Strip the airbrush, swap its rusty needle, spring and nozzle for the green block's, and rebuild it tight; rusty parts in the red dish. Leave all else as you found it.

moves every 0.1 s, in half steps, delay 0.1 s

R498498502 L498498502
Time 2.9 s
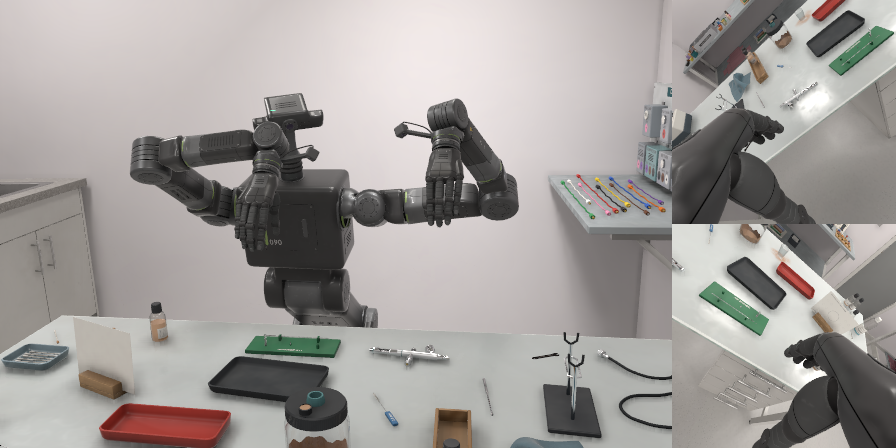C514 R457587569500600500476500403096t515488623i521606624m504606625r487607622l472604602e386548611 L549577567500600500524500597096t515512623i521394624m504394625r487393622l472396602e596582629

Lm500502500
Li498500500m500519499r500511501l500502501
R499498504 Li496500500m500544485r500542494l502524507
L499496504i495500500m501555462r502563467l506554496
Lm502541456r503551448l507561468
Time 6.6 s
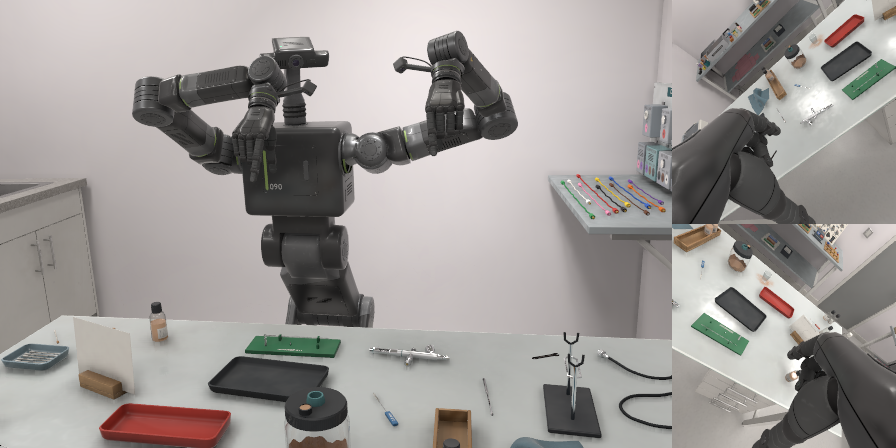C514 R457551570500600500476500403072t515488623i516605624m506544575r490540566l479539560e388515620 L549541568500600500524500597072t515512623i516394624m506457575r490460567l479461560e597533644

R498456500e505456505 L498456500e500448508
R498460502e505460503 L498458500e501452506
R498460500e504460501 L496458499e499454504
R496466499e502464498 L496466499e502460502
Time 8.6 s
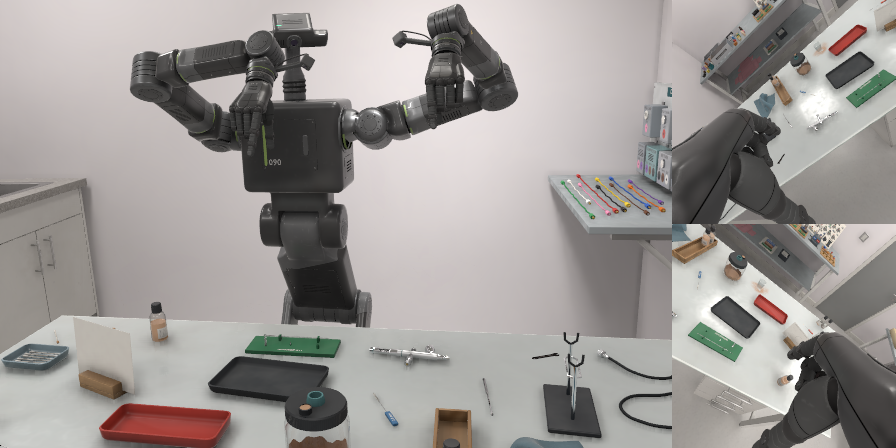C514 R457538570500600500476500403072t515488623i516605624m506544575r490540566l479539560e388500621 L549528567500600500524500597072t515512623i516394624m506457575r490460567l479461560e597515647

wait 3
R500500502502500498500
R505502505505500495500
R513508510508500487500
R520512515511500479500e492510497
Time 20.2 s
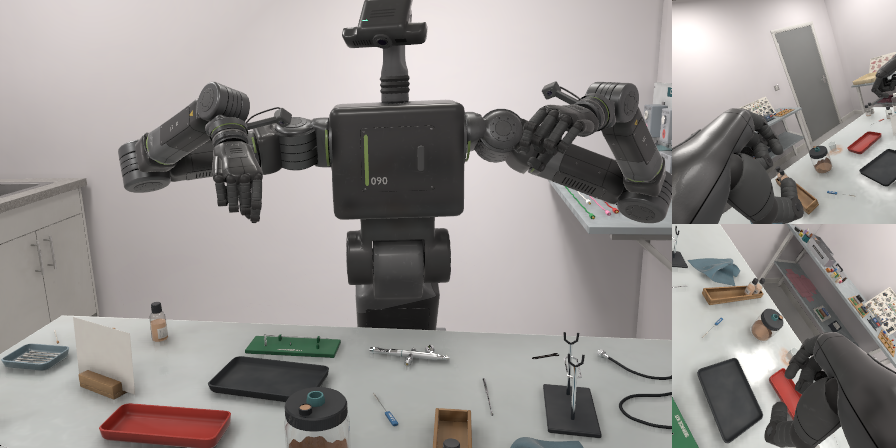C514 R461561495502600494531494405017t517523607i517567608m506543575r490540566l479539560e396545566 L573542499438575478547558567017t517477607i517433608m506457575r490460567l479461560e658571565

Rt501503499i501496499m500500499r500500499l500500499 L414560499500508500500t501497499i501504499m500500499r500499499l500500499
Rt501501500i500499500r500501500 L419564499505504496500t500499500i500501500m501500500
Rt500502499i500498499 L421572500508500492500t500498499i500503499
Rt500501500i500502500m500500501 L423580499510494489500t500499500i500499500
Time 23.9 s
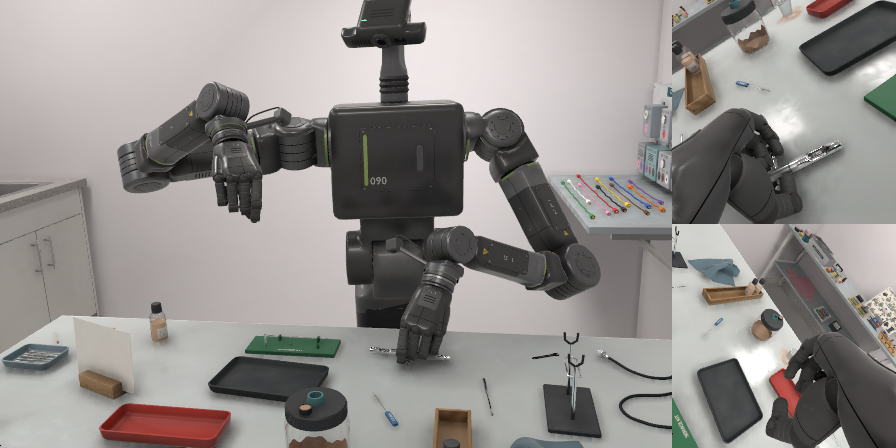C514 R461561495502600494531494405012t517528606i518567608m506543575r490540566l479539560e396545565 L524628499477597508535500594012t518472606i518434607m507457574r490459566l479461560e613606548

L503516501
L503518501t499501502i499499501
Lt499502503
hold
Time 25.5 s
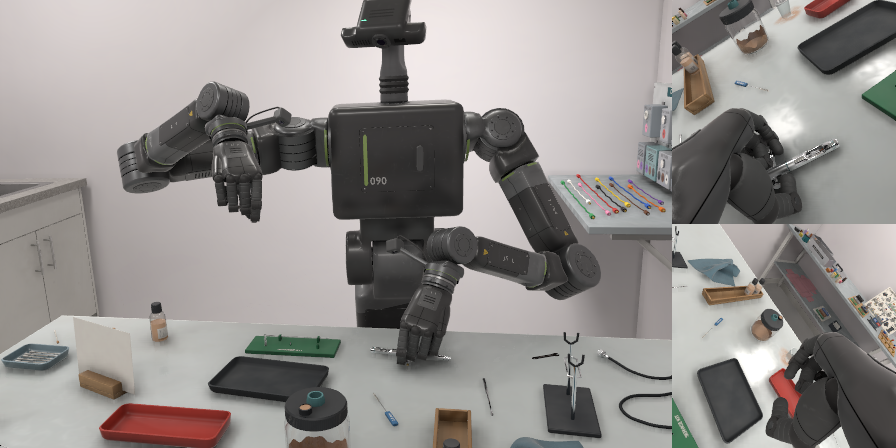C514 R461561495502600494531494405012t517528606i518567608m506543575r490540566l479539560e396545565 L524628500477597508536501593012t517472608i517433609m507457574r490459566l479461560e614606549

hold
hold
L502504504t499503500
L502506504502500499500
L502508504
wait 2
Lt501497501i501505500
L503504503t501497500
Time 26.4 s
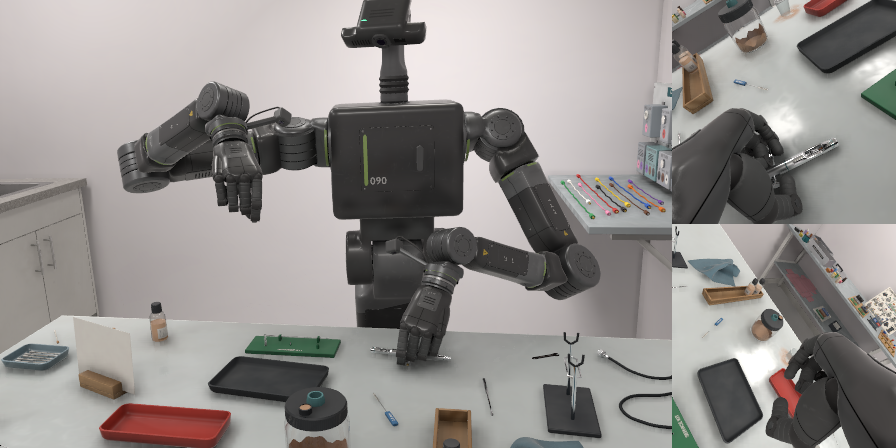C514 R461561495502600494531494405012t517528606i518567608m506543575r490540566l479539560e396545565 L524628500477597509536500593013t517473606i517433608m507457574r490459566l479461560e614606549

Lt501497500i501505500
Lt500497500i500505500
R502498499 L500502500t500497500i500505500
Lt499497500i500505500
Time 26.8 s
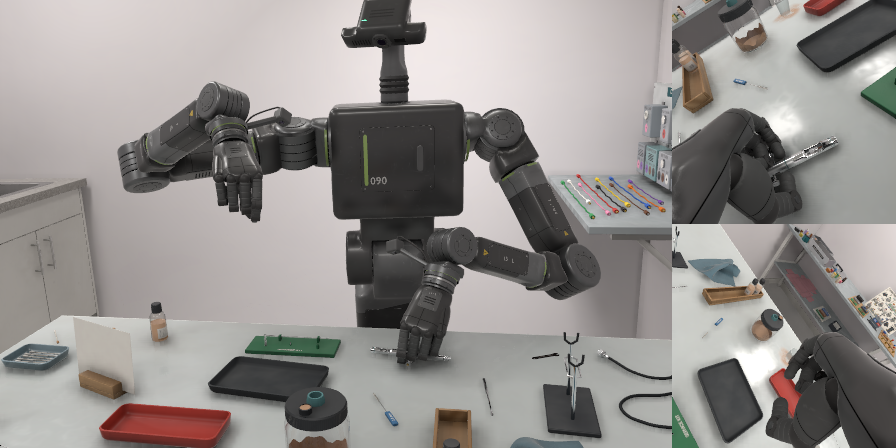C514 R461561495502600494531494405012t517528606i518567608m506543575r490540566l479539560e396545566 L525628500477597509536500593007t518470606i518439608m507457574r490459566l479461560e614607549

Lt500497500i501505500
L503498501t500496501i500502501
L503494501t501497499i501503498m499500499l500500499
L503480501503502503500t501489494i502511493m500500497r500500498l500500498
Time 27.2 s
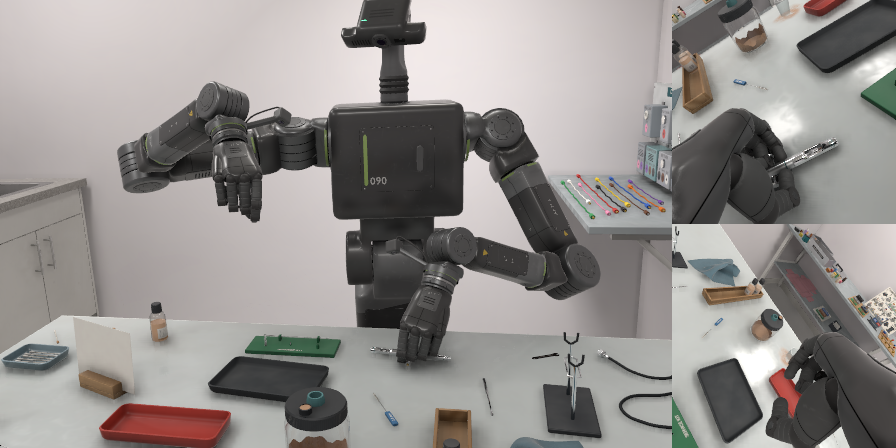C514 R461561495502600494531494405012t517528606i518567608m506543575r490540566l479539560e396545565 L524628500477597509536500593002t518467606i519444608m507457574r490459566l479461560e614607549

L500460500505502506500t502481488i504518486r500500497l501500497
L500440496509504516500t502485491i503514490m500500497
L498420490517508529500t501488495i502513493m500500497r500500497l501499497e515478476
L497410484528510542500t501486493i503515491m500500497r500500497
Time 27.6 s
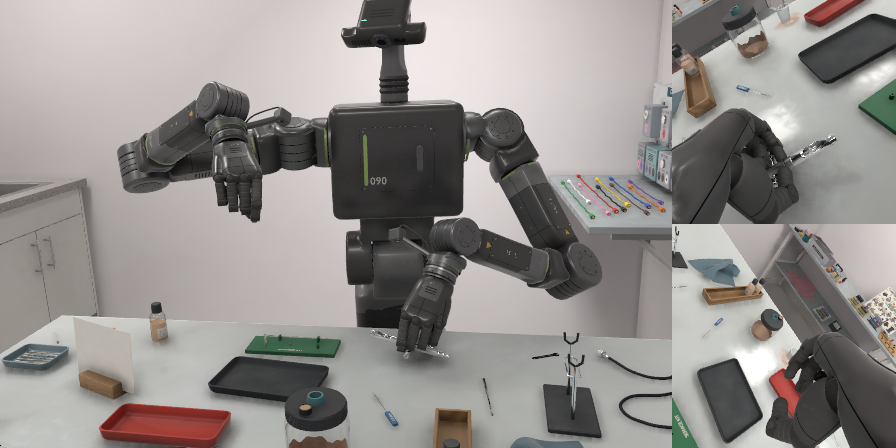C514 R461561495502600494531494405012t517528606i518567608m506543575r490540566l479539560e396545565 L524621500473595513537498593000t518465605i519445607m507457571r490459563l479461557e614605546

L497408477536512552500t502484491i503517489m500500497l500500498
L493412475539514557500t503481489i503519486m500500497r500500497l500500498
L490420472538516560500t503479487i504520484m500500497l500500498
L488434473538514562500m500500497r500499497l500499498
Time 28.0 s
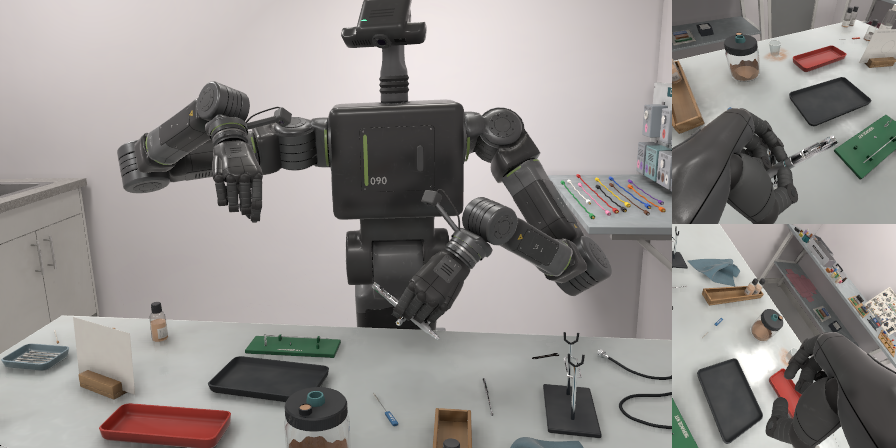C514 R461561495502600494531494405012t517528606i518567608m506543575r490540566l479539560e396545565 L522602497445575536547492588000t517465605i519445608m507457568r490460560l479460554e616601542

L487444471538514562500m500500497l500499498
L486456469539514559500m500499498
L485466467539514559500m500499498r499499499l500499499
L484478470537514558500
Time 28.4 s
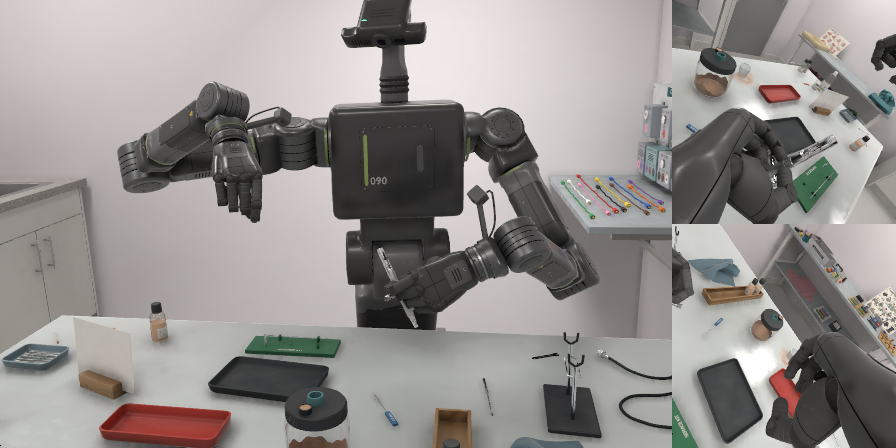C514 R461561495502600494531494405012t517528606i518567608m506543575r490540566l479539560e396545566 L518589491426534558559492580000t517464605i519445608m507456564r491459557l479459552e609604541

L483484472535514554500e444510492
L488490477528510544500m500499500r500499499e468498486
L493494484520506530500e482494488
L499496492512504517500e487498495
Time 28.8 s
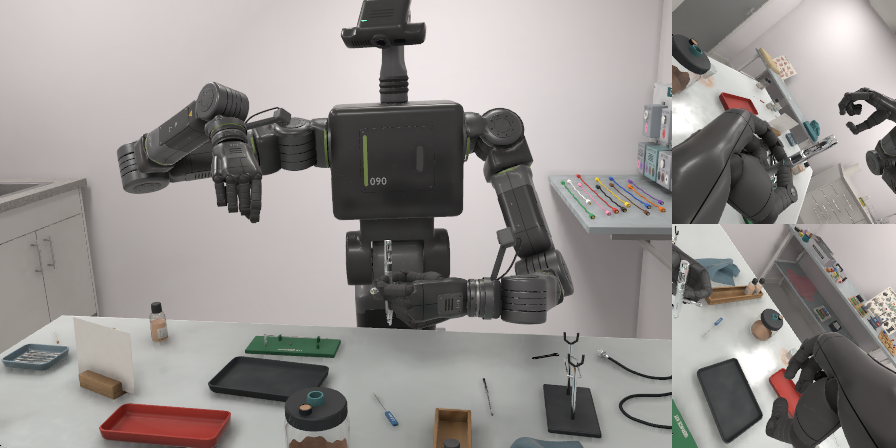C514 R461561494502600494531494405012t517528606i518567608m506543575r490540566l479539560e396545565 L514584485428490568569497572000t517464605i519445608m507455563r490458557l478458551e598606539

L500498500506502508500e490500498
hold
hold
hold
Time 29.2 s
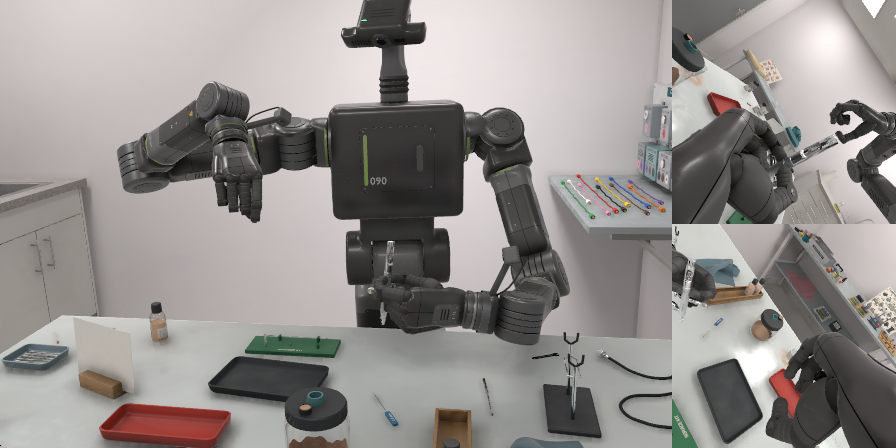C514 R461561494502600494531494405012t517528606i518567608m506543575r490540566l479539560e396545565 L514583484430480569570499571000t517464605i519445608m507455563r490457556l478458551e596605539

L503498501
hold
R513498499500498500500i500499499
R529498496500492500500t500505499i500495498m500500498r500501499l500500499
R560498487500480500500t500502500i500498500m500501500r500501500
R593498478502466499500t500504499i500496499m500500499r500500499
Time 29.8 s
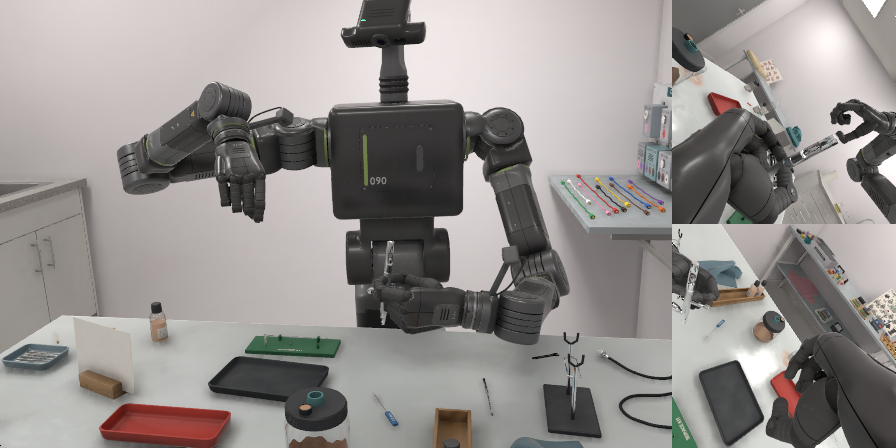C514 R463561494502600494533494406011t517528606i518565607m506543574r490540566l479539560e397546563 L514583484430480569570499571000t517464605i519445608m507455563r490457556l478458551e596605539

R622500470502456499500t501509496i502491496m500500498r500500497l501501498 Lt504480488l500500499
R638502467502452499500t500499500i500499500m500500501r500499500l501500500
R647504465502450499500t501503499i501496499m500500499r500500499l500500499e586510389
R643504467503450501500t500495503i499505503m500500502r500500502l500500501e595506399
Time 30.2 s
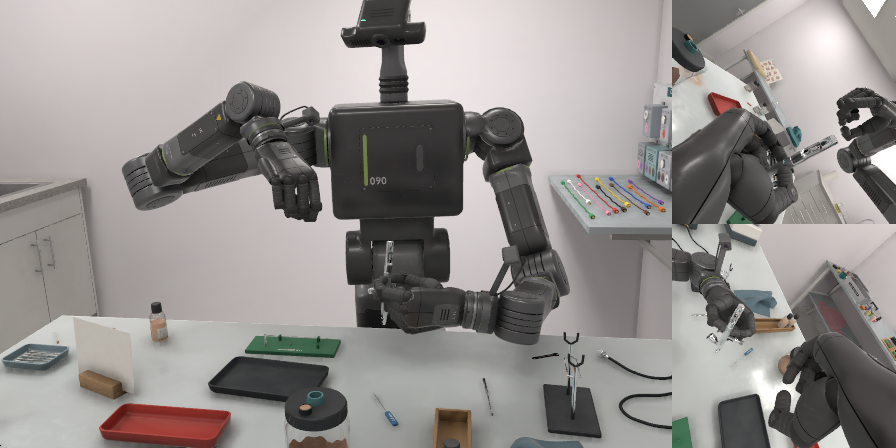C514 R486561488504600497559495419001t518535604i519559605m506543572r490540564l479540558e409550542 L514583484430480569570499571000t518464605i519445608m507455563r490457556l478458551e596605539

R626506473502454499500l500500501e591506418
R602512479500464500500
R566514486499476498500
R532510494499488498500
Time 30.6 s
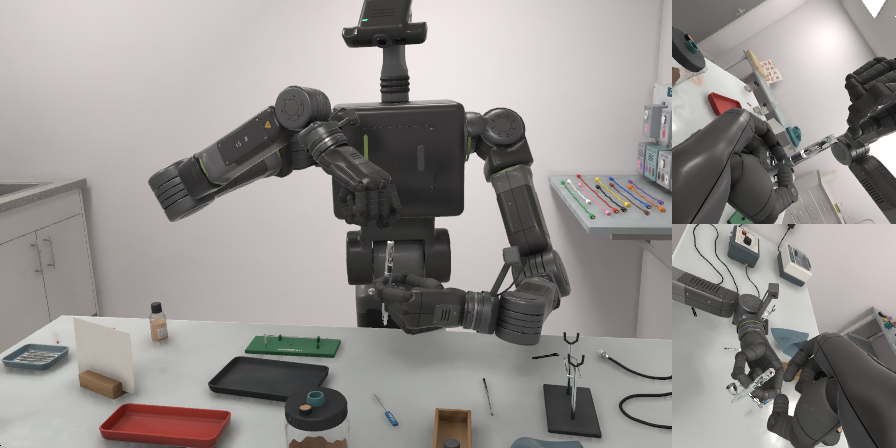C514 R512564482504600500581497442007t518531606i518563608m506543574r490540566l479539559e427551524 L514584484430480569570499571000t518464605i519445608m507455563r490457556l478458551e596605539

R509506500
R501502502
hold
hold
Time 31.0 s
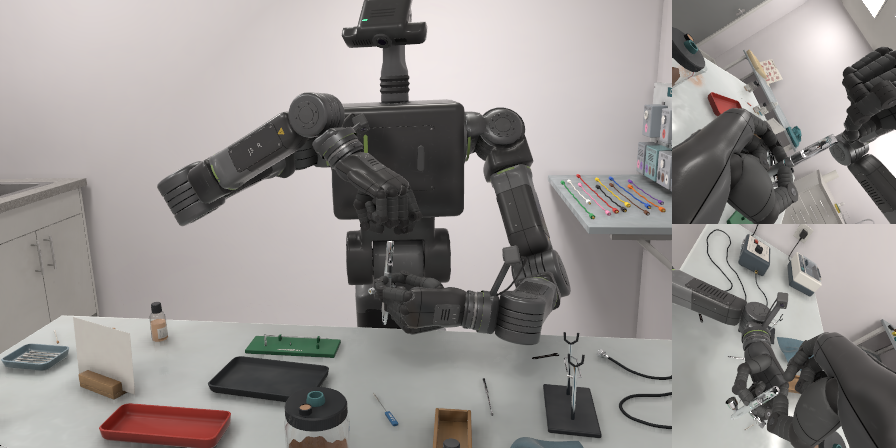C514 R517565481504600500584496446008t518531607i518563608m506543574r490540566l479539559e431552522 L514583484430480569570499571000t518464605i519445608m507455563r490457556l478458551e596605539

hold
hold
R500498504
hold
hold
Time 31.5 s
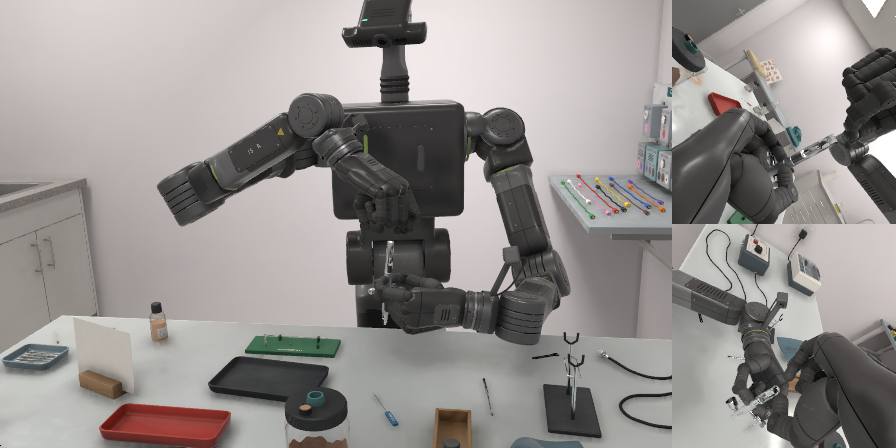C514 R517566481505600500584496446008t518531607i518563608m506543574r490540566l479539559e431553522 L514584484430480569570499571000t518464605i519445608m507455563r490457556l478458551e596605539

hold
R499498503500512500500 L503498501496500495500
R501500502498526501500 L505498498492500492500
R501502502498550501500 L507498497491500491500
R503504501496570502500 L507498497491500491500
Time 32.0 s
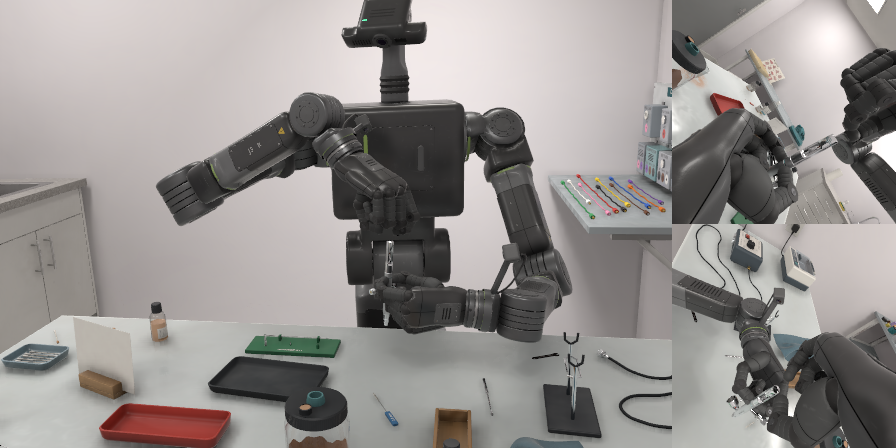C514 R516566481504600500579496439008t518531607i518563608m506543574r490540566l479539559e430552523 L514584483429484569570499571000t518464605i519445608m507455563r490457556l478458551e597604538

R503506503496586502500
R503506503496594502500
R503510503496596502500
R503514503498594501500e563462465
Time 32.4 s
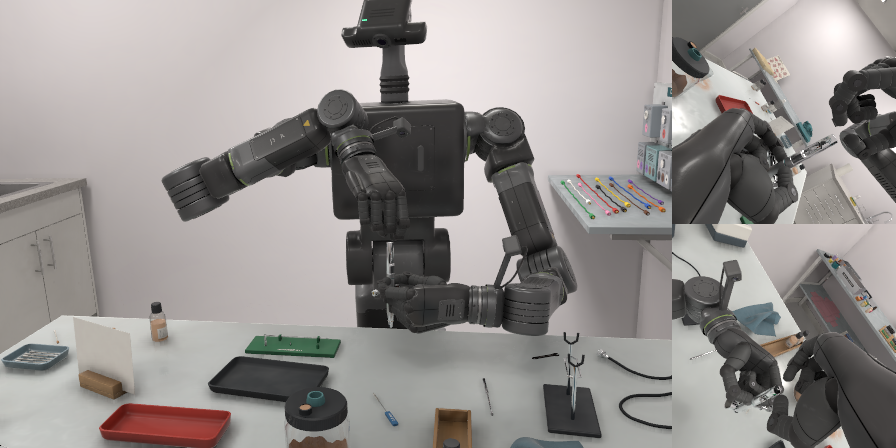C514 R516567481502600496534495406008t518531607i518563608m506543574r490540566l479539559e435550519 L515584483429489570570498571000t518464605i519445608m507455563r490457556l478458551e598603537

R503518503498588501500e557430470
R501518502498582501500e555422476
R499514503500562500500e545438484
R499508503501540502500e534458492
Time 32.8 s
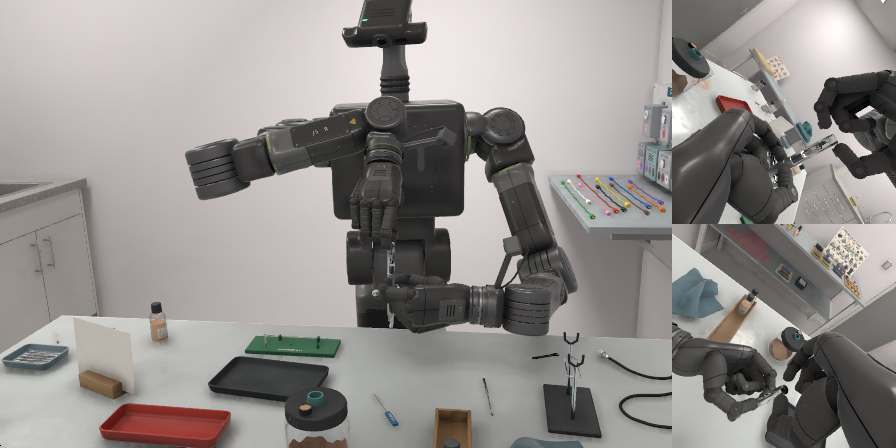C514 R517571481499600494472494404008t518531607i518563608m506543574r490540566l479539559e447539513 L515584483429489570570498571000t518464605i519445608m507455563r490457556l478458551e598603537

R499500503500520500500e518476496
R499500503500506500500
hold
hold
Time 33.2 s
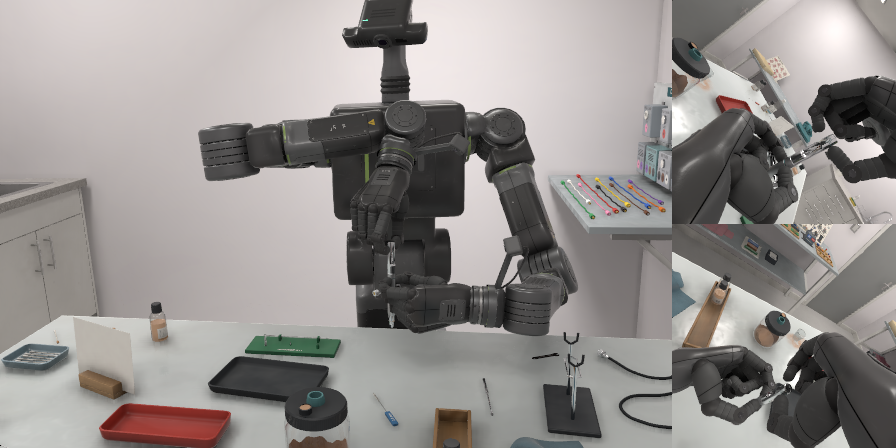C514 R516573481497600494454494411008t518530607i518563608m506543574r490540566l479539559e451533512 L515584483429489569570498571000t518464605i519445608m507455563r490457556l478458551e598603537

hold
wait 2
L498496505
hold
hold
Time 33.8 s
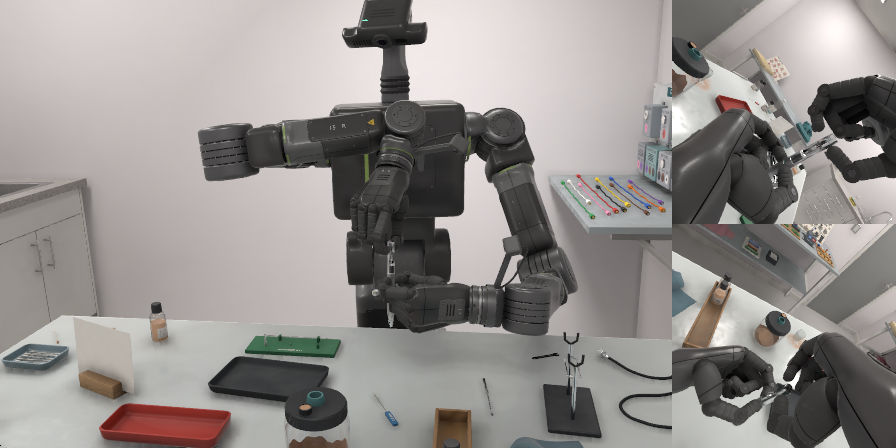C514 R516573481497600495455494411008t518530607i518563608m506543574r490540566l479539559e451533512 L515584483429489569570498571000t518464605i519445608m507455563r490457556l478458551e598603537

hold
R500498504500498500500t499505500i500495500
R500498504502496499500e493486503
R500498504502494499500t500505500i501495500e489478505
R500496504500490500500t501498500i501495500e485476507
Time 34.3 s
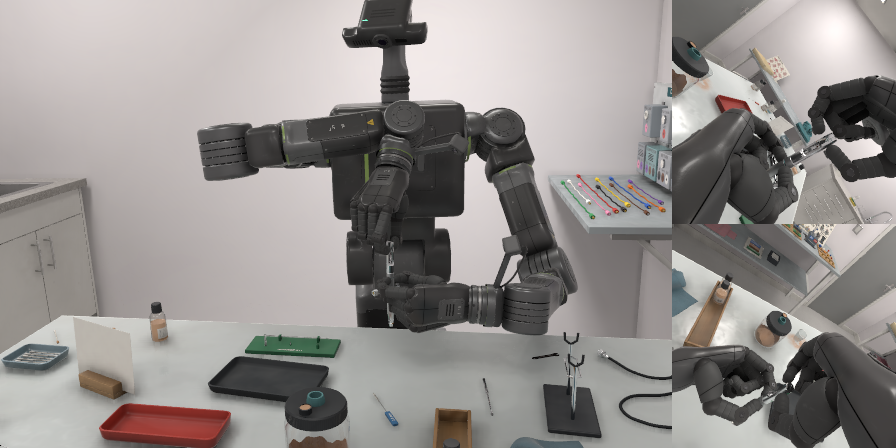C514 R516573481497600495456494410003t517533607i518560608m506543574r490540566l479539559e450532512 L515584483429489569570498571000t518464605i519445608m507455563r490457556l478458551e598603537

R500498504500478500500i501495500e474474511
R499498503499466498500t500500498i500498498e462476517
R498498501499448498500t500506496i500496496m500500498r500500498l500500498
R498498501500434500500t501511495i501493495m500500497r500500497
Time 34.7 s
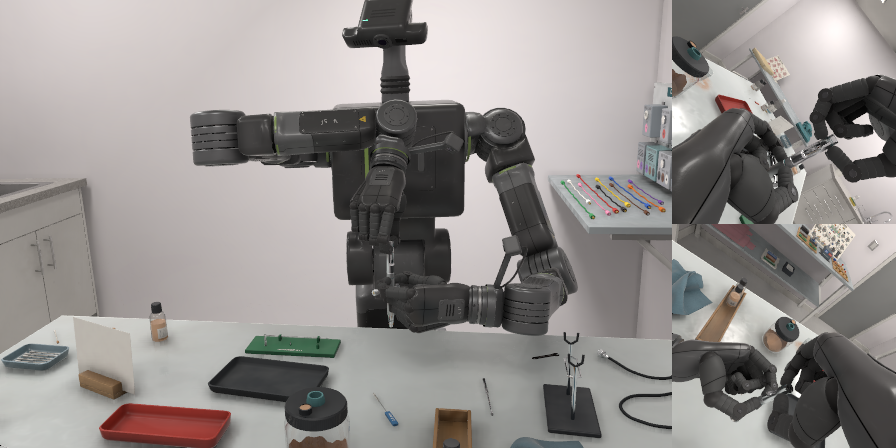C514 R517572481499600495470495405003t518532607i519556608m506543574r490540566l479539559e446527515 L515584483429489569570498571000t518464605i519445608m507455563r490457556l478458551e598604537

R500496500500426500500m500500497l501500497
R500496500499424498500t500510496i502491496m500500497r500500497
R501498502499424498500t500510495i502490495m500500497r500500497l501501498
R503498501499424498500i502489494m500500497r500500497l501500498
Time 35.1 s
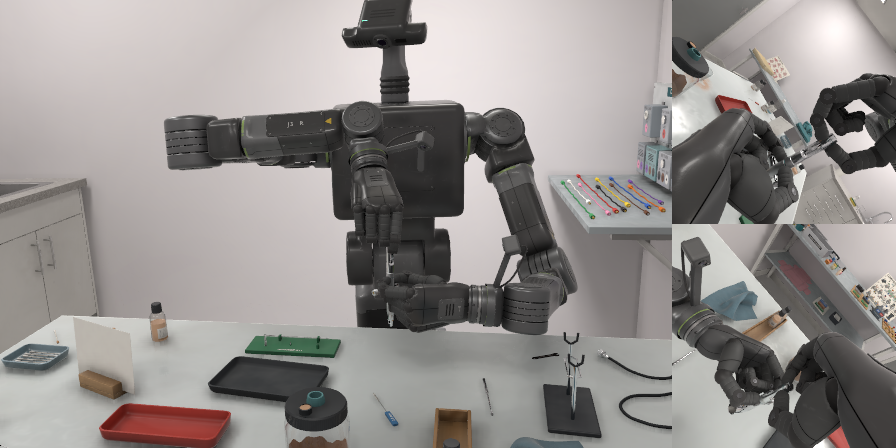C514 R517572481501600495520495402000t519535606i519557608m506543571r490540563l479539557e433530521 L515584483429489569570498571000t518464605i519445608m507455563r490457556l478458551e598604537

R503498501499424498500t500509496i501491495m500500497r500500497l500500498
R503498501499424498500t500510495i502490494m500500497l500500498 L501498502
R503498501498424501500t500511495i502489494m500500497r500501497l500500498 Lt504480489i505521483
R503498501498424501500m500500497l500501498
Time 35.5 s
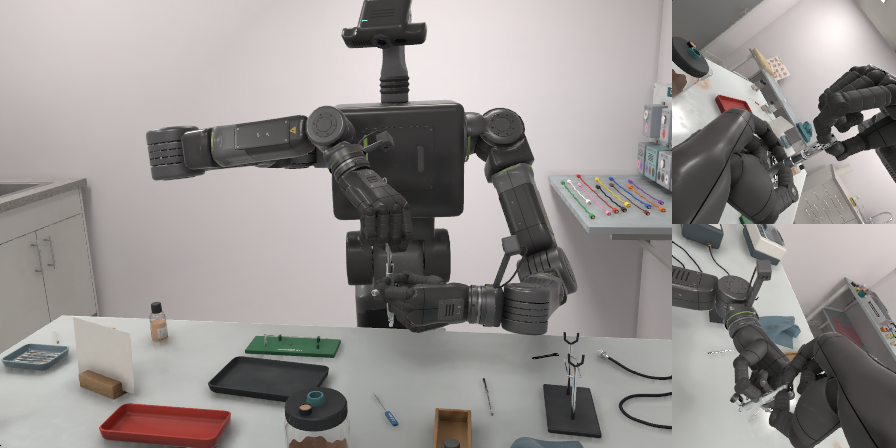C514 R517573481504600497567494426000t518535606i519556608m506543567r491540559l479540554e424535526 L515584483429489569570498571000t518464605i519445608m507455563r490457556l478458551e598604537

R503498503499426498500
R503498503499424498500m500501498r499501499l500501499
R503498503500422500500e531520477
R504498505498422501500
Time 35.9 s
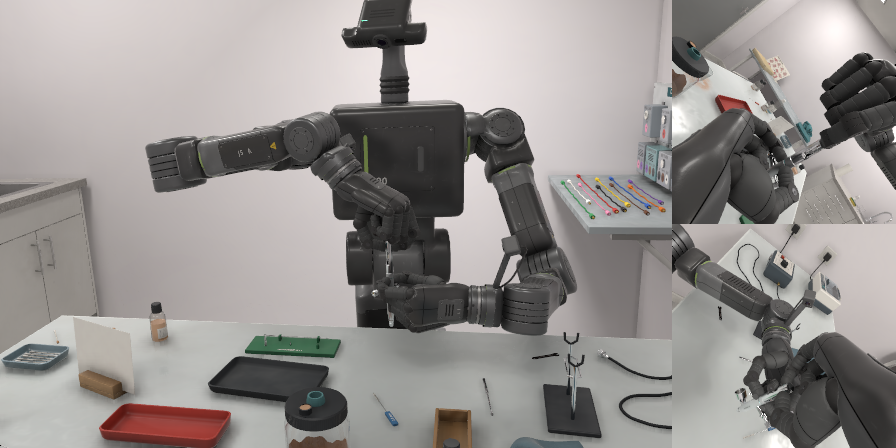C514 R517572481506600499595494471000t517535606i518556608m506544564r490541557l479541552e425540525 L515584483429489569570498571000t518465606i519445608m507455563r490457556l478458551e598604537

R504498505498424501500m500501499r500501499l500501499
R504498505500424500500
R504498505500424500500
R504500505500422500500e572490466
